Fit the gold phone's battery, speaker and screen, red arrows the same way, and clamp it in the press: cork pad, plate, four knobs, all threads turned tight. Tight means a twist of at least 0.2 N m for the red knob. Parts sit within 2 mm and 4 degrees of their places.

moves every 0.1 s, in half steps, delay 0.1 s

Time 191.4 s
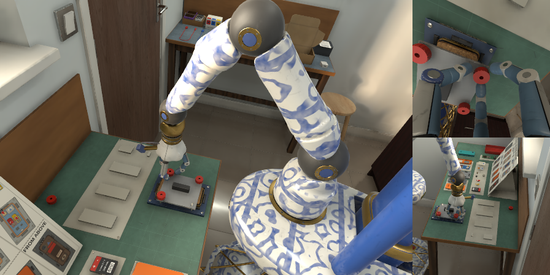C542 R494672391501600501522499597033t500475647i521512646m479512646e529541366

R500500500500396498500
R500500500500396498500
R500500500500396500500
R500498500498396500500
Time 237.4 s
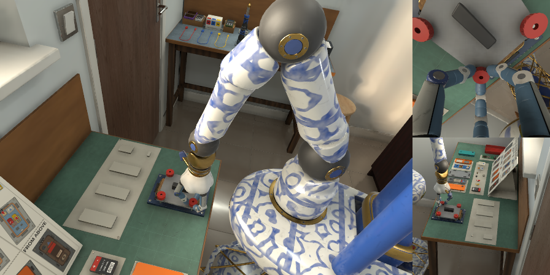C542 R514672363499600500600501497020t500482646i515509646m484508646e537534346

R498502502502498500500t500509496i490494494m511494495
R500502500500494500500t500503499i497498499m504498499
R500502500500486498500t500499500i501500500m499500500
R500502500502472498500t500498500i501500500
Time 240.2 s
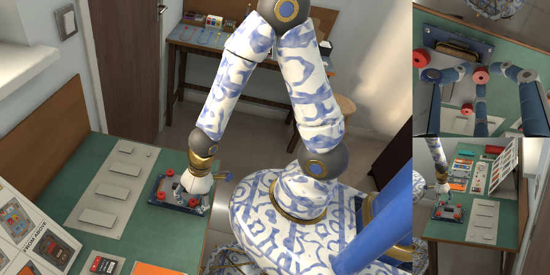C542 R514673364500600501470501404034t500475646i521512647m478512646e542535379

R502500500500396500500
R502498500500396500500
R500498500500394502500
R500500502500394502500
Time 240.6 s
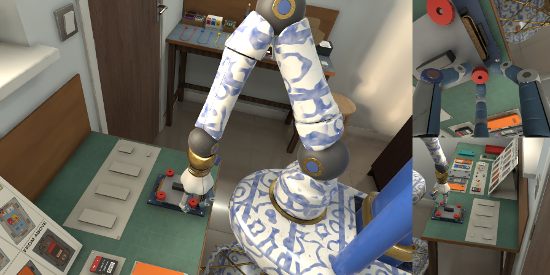C542 R514672364500600501556501417034t500475646i521512647m478512646e544538388

R500500502500394500500
R500500500500404500500
R500500500500440500500
R502500500500478500500
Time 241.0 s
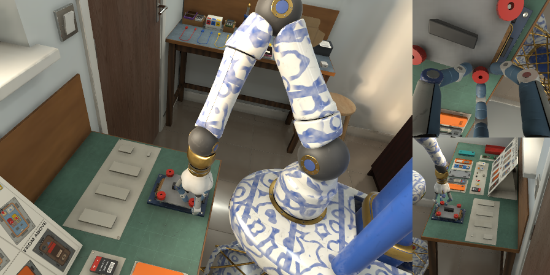C542 R514673364500600501597500476034t500475646i521512647m478512646e545542394

R500500500
hold
Rt500502500i498499500m502499500
Rt500504500i496498500m504498500
R500500500500502500500t500504500i496498500m504498500
R498498500500506500500t500504500i496498500m504498500
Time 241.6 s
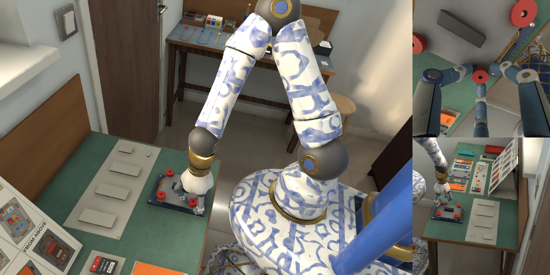C542 R514673364500600501598500480030t500477646i520511647m479511647e545542394

R498498500500510500500t500504500i496498500m504498500
R500498500500520500500t500499500i496498500m504498500
R500500500500536500500t500501499i499499499m502499499e499498496
R500500498500564500500t500505497i493496496m507496496
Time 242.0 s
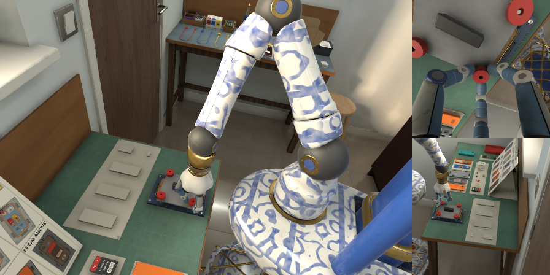C542 R514672364500600501595500468024t500479647i517510647m483510647e545541394

R500500498498590500500t500510496i488493493m512493493
R500500500500602500500t500512495i485492492m514491492
R500500500500606498500
R500498500500606498500
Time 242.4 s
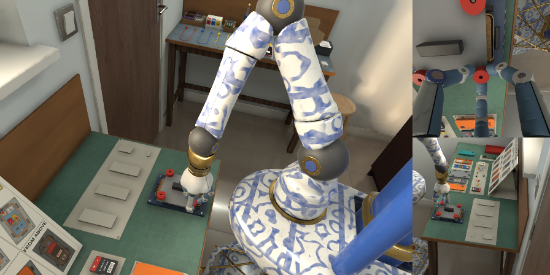C542 R514673364500600501554501416020t500482645i516508646m485510646e543538387

R500498500500604500500i485494493
R500500500500604500500
R500500500500604500500m512491493
R500500500500604500500
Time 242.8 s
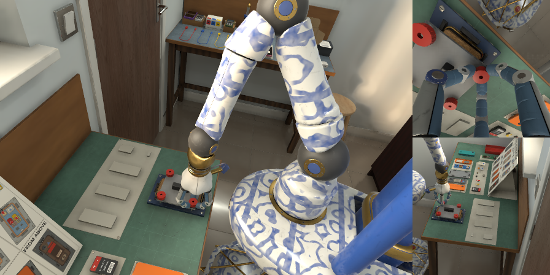C542 R514673364500600500478500403020t500482645i516508646m485510646e542535378

R500500498500604498500
R500500500500606498500
R500500500500604500500
R500500500500604500500
